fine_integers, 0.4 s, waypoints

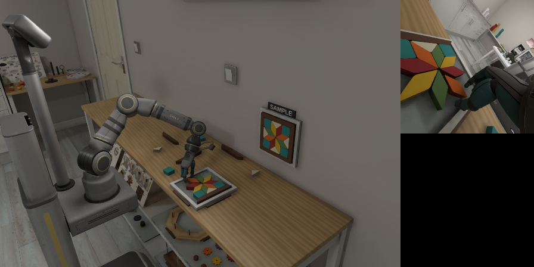R 384 -179 29, -3 -1 -100, -93 -38 3, 21, tips 12 16 105, 13 62 106, 5 37 60. Base. Camera -152 -1101 764, 50 75 -44, 82 -57 -5
38390,-17932,2885,25838,-17405,-275,2082,1216,1579,10497,1267,6187,10559,535,3655,6002,0,0,0

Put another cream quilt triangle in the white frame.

38364,-17787,2842,25844,-17412,-291,1138,1266,2320,10498,1270,5597,10559,534,3664,6182,0,17,0
